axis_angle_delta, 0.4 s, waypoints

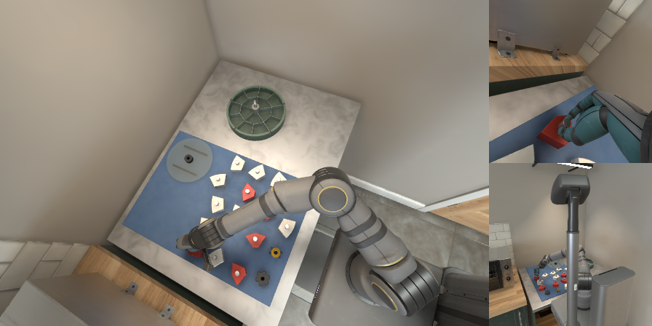R 583 171 52, -6 17 -98, 94 34 0, 4, tips 13 28 104, 13 51 105, 6 37 61. Base. Camera 344 71 855, 24 -28 -93, -90 -43 -10

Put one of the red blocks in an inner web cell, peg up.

position: 1.9 -2.9 4.5; rotation: 0.00 -0.01 -1.00 6.7; gripper: 0.0; thumb: 0.0 0.7 -0.2; index: 0.1 -0.6 -0.1; middle: 0.0 0.0 -0.4
base: 0.0 0.0 0.0
